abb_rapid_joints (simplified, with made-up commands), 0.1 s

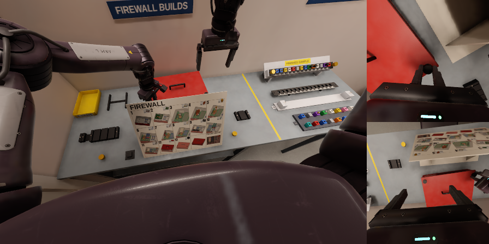R joints 135 27 -132 89 -74 39 142, 535 -201 341, 0 0 -100, 0 100 0, 110. L joints 104 7 -132 71 -55 25 -153, 572 79 115, 0 0 -100, -77 63 0, 23. Torso joints 813. Base. Camera 121 -11 666, 48 -8 -87, -17 -99 0
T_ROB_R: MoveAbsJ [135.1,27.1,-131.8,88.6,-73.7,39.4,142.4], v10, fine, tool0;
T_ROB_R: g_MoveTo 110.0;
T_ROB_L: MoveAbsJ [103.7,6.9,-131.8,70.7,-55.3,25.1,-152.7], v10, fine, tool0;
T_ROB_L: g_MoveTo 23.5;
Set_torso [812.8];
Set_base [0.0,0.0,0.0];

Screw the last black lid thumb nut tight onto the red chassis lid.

T_ROB_R: MoveAbsJ [135.1,27.1,-131.9,88.5,-73.7,39.4,142.3], v10, fine, tool0;
T_ROB_L: MoveAbsJ [103.5,6.6,-131.9,70.4,-55.2,25.2,-152.8], v20, fine, tool0;
T_ROB_L: g_MoveTo 33.5;
